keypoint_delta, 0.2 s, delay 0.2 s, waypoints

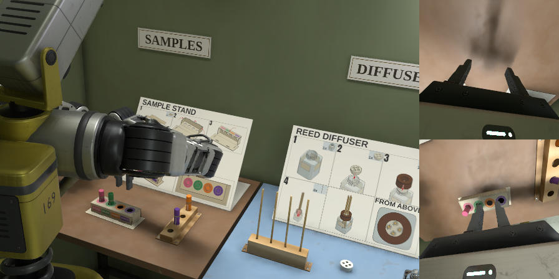R -225 675 1138, 0 100 0, 90 0 -43, 26. L -394 721 1288, 0 100 0, 40 0 92, 75. Base. Camera 782, 2 41 91, 100 -5 0

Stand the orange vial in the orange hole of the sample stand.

R603499500500501499500501498 L500500500 B500500500
